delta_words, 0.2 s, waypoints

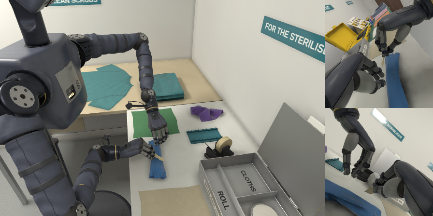R -55 672 659, 76 64 13, 63 -77 11, 0, tips 15 41 126, 21 50 125, 4 48 126, -13 47 122, -28 49 110. L -36 683 738, 9 97 -24, -32 26 91, 3, tips 15 -38 125, 21 -56 126, 4 -56 126, -13 -56 122, -28 -59 109. Base. Camera 1611, -1 56 83, 100 1 0

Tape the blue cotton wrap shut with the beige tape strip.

R right 0t501514496i499493498m500496498r500501500l500500500 L right 0 open 1t500500500i500500500m500500500r500500500l500499500 B500500500
